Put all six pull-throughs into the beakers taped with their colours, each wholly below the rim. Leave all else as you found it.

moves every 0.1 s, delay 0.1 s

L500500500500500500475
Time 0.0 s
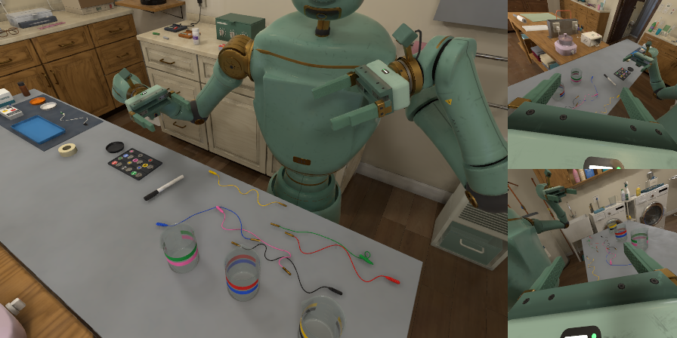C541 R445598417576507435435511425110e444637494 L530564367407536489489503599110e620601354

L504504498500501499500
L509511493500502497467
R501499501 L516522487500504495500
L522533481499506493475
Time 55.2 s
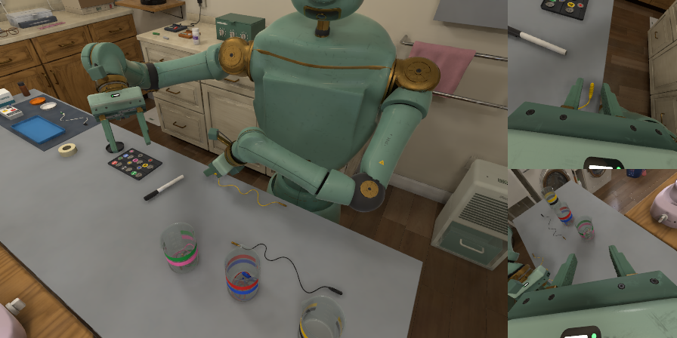C541 R431596379535564432411500454060e412597480 L465645417440571537552500585034e564620370

L500502500
hold
hold
L501500500500500500478
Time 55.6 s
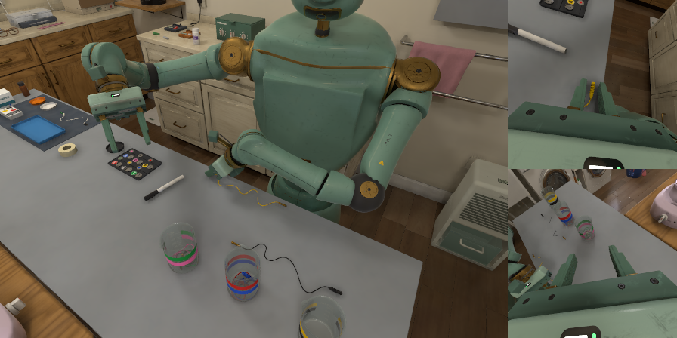C541 R431596379535564432411500454060e412597480 L465647417440571537552500585022e564620370

hold
hold
L500500501
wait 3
L500494500
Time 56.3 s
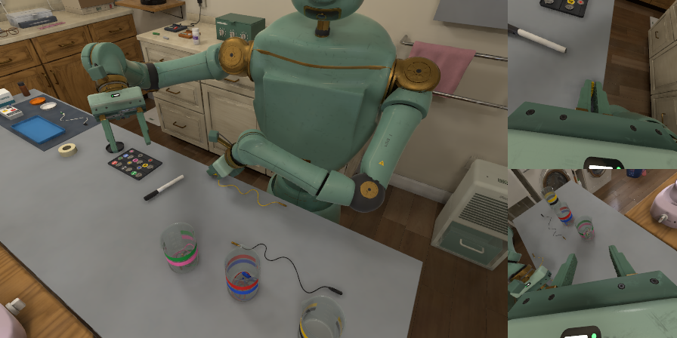C541 R431596379535564432411500454060e412597480 L465647417440571537552500585007e564620370

L501486500
L506475497
L512466494
L520463488500499500500
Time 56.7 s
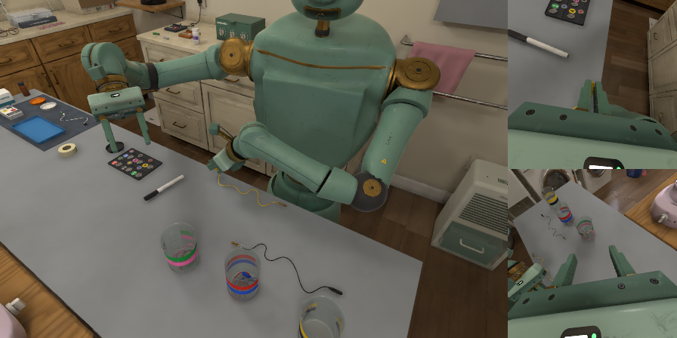C541 R431596379535564432411500454060e412597480 L466639416439571537552500585007e564617368

L526463484500498500500
L529463482500497500500
L529464481500496499500
L529464481500494499500
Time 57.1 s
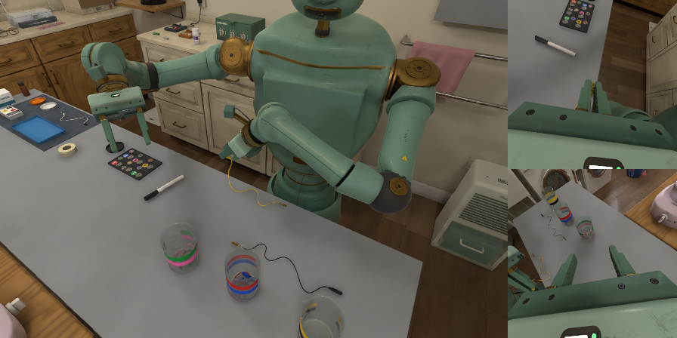C541 R431596379535564432411500454060e412597480 L478622409438570534548501587007e571609359

L529463481500493500500
L529463481501493500500
L529463481501493499500
L529463480501493499500e521481490
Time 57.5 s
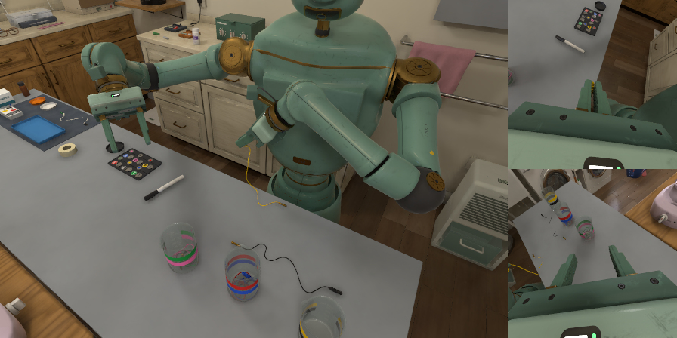C541 R431596379535564432411500454060e412597480 L491606401434570528539500592007e581600352

L529463480501492499500
L529463480502491499500
L528463480503490499500
L524464482503490499500
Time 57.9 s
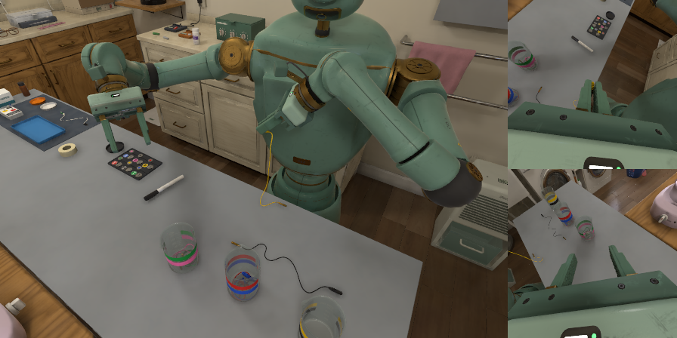C541 R431596379535564432411500454060e412597480 L503590392432570521526497596007e591591348

L520463486503490499500
L514463489503490499500
L509463492503490499500
L505461490504490499500
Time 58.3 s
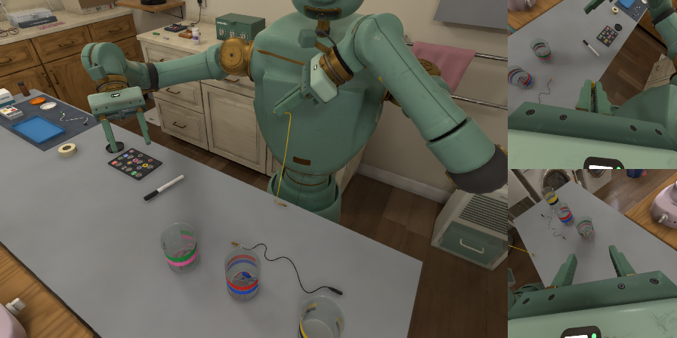C541 R431596379535564432411500454060e412597480 L511574386430570514511492599007e597581346

L502460487504489499500
L501461484503490499500
L502462481503490500500e500475503
L503464477503489501500
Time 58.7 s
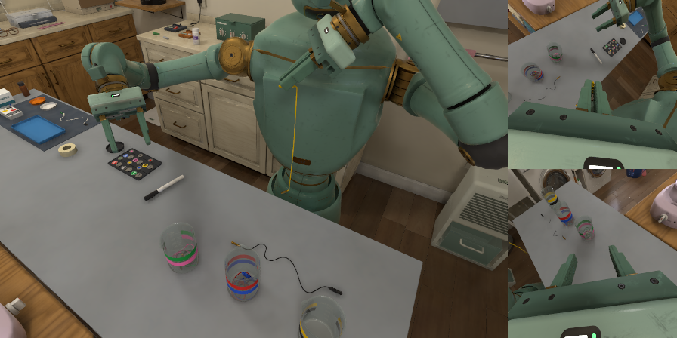C541 R431596379535564432411500454060e412597480 L513556379429571507496486599007e597567347

L503466473503489500500
L504469468503490500500
L505472463503490501500
L505477458503489501500
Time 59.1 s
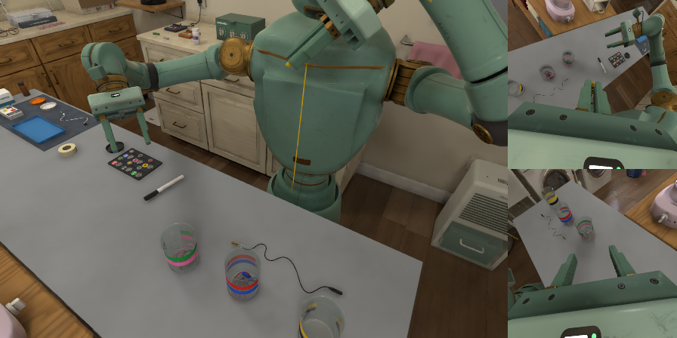C541 R431596380535564432411500454060e412597480 L514542366429570500481481596007e599557349

L506483454502489500500
L507491450502490500500
L507497446503490501500
L507500445503489501500
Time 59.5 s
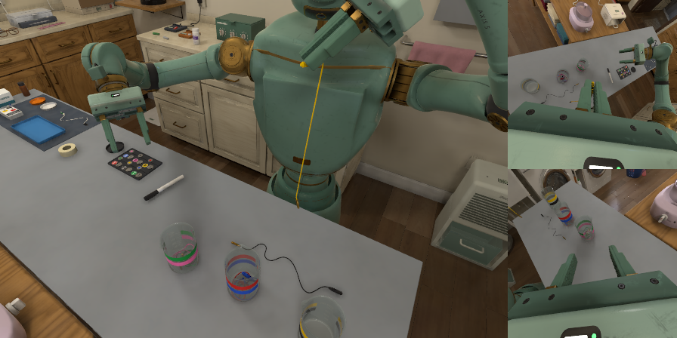C541 R431596380535564432411500454060e412597480 L517536345429570492466476591007e603552350

L507501446503489501500
L507500449502489501500e497500500
L507500451502489501500
L506501456502489501500
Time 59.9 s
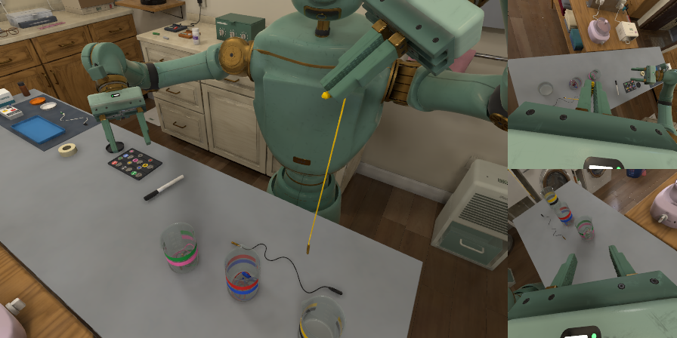C541 R431596379535564432411500454060e412597480 L521536322430570485453471583007e603551351

L505500462502490501500
L504500467502491501500
L504500471503492501500
L503500476503493501500
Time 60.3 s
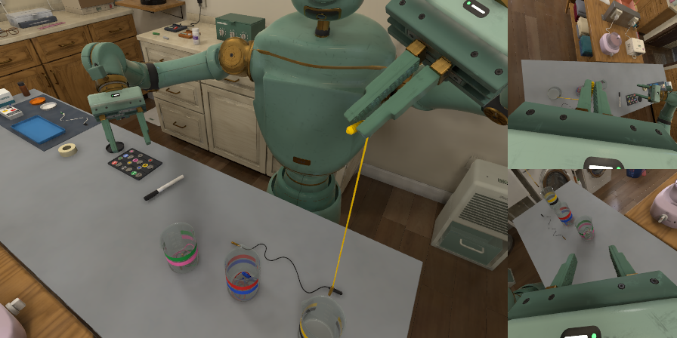C541 R431596379535564432411500454060e412597480 L524536305432570478442466574007e600549351

L503500481502494501500
L502500485501495501500
L502500488
L501500494500499500500
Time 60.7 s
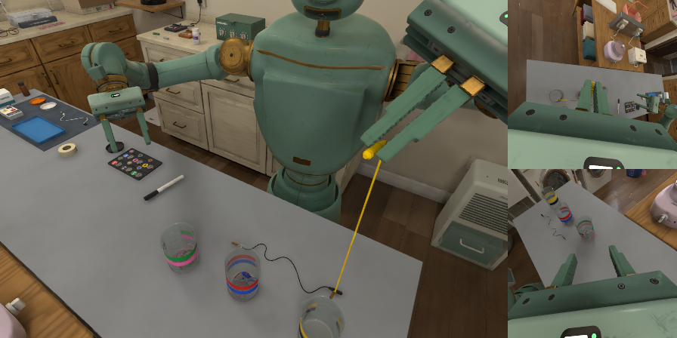C541 R431596379535564432411500454060e412597480 L525536297433570475437463568007e596546352

hold
hold
hold
hold
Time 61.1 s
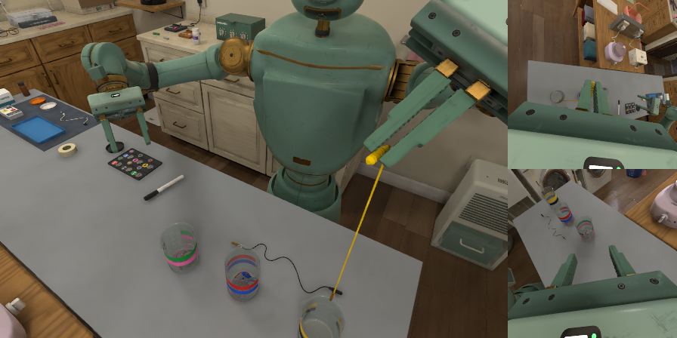C541 R431596379535564432411500454060e412597480 L525536296433570475436463568007e595546353

hold
hold
hold
hold
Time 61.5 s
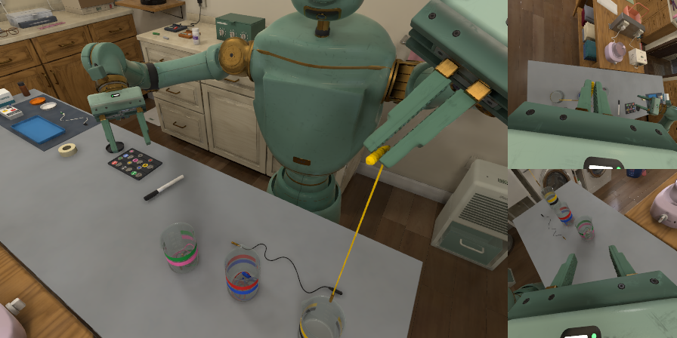C541 R431596379535564432411500454060e412597480 L525537296433570475436463568007e595546353

hold
hold
hold
hold
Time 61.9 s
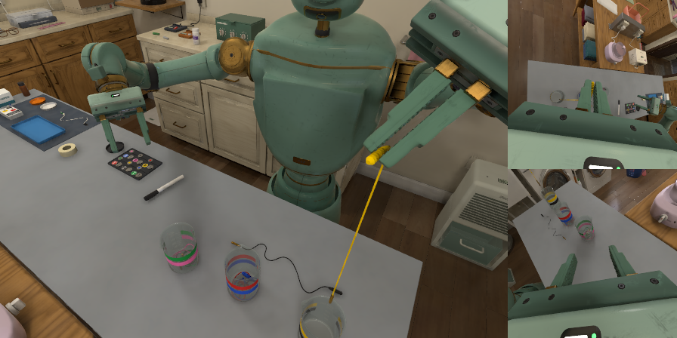C541 R431596379535564432411500454060e412597480 L525537296433570475436463568007e595546353

L500510501499501499500
L500522501498502497500
L500530500497504496500
L500535501497505495500
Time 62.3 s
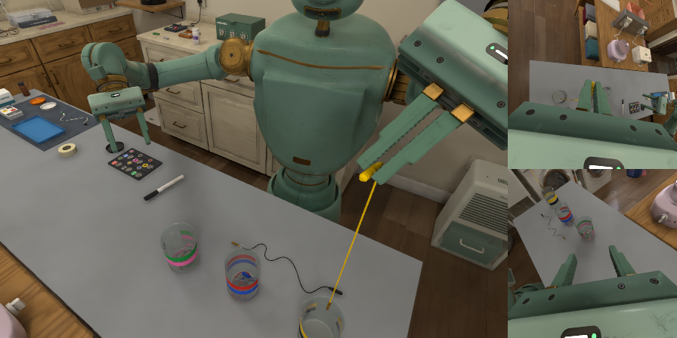C541 R431596379535564432411500454060e412597480 L525543296434571475437466570007e598549351

L500542502497506494500
L500548503497507493500
L502551502496507493500e511531494
L503552503496507493500e510531495
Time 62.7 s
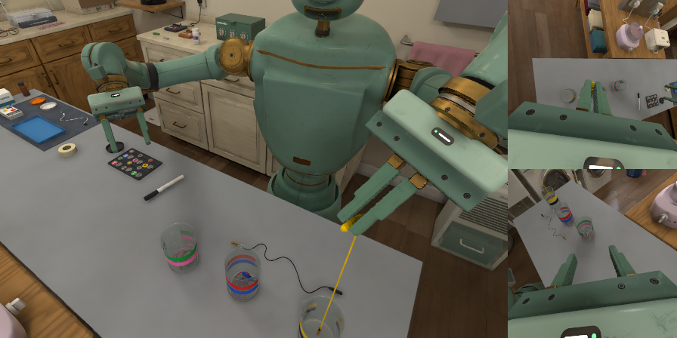C541 R431596379535564432411500454060e412597480 L524563297439576477441476577007e603560348

L503552504497508493500
L503551503497508493500
L503551503497508493500
L504551503497508493500
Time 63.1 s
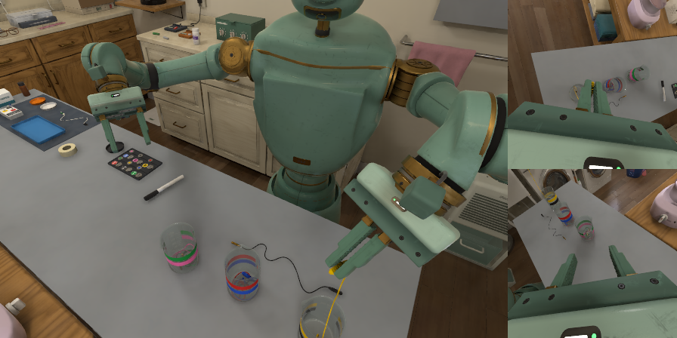C541 R431596379535564432411500454060e412597480 L526586298445581479449487585007e607573347

L504552503497507493500
L503551503497507494500
L502549503497508494500
L501545502498507494500
